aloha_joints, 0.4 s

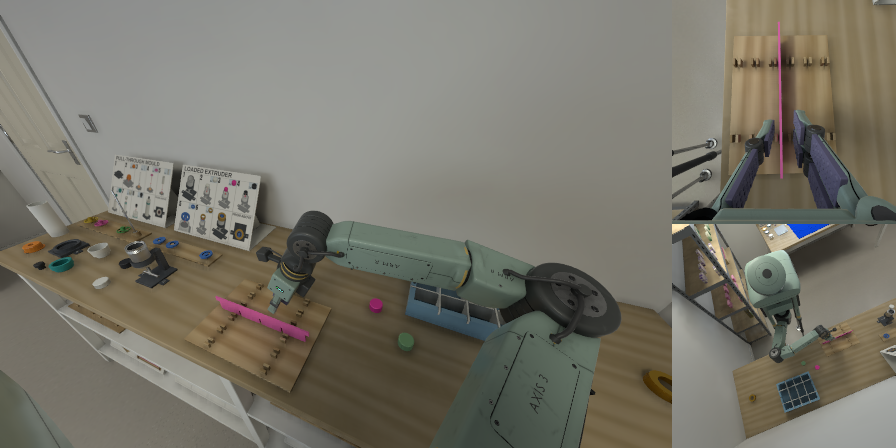R joints 27 100 -75 130 -78 70 11, 489 333 926, -3 43 -90, 100 8 1, 24. Torso joints 617. Base. Camera 235 42 1369, 75 40 -53, 47 -88 0
[0.464, 1.745, -1.311, 2.264, -1.363, 1.214, 0.196, 0.20, 0.617, 0.000, 0.000, 0.000]

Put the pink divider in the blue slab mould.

[0.448, 1.719, -1.361, 2.272, -1.402, 1.185, 0.188, 0.20, 0.617, 0.000, 0.000, 0.000]
